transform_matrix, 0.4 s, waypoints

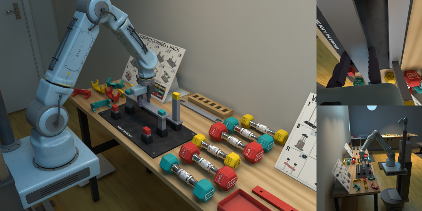R 512 36 116, -1 -1 -100, 100 -1 -1, 35. Base. Camera -183 -962 745, 53 70 -47, 79 -61 -2
matrix: 0.007 1.000 -0.006 0.512 1.000 -0.007 -0.006 0.036 -0.006 -0.006 -1.000 0.116; gripper: 0.035
base: 0.000 0.000 0.000

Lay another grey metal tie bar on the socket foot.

matrix: 0.007 1.000 -0.007 0.512 1.000 -0.007 -0.006 0.036 -0.006 -0.007 -1.000 0.066; gripper: 0.000
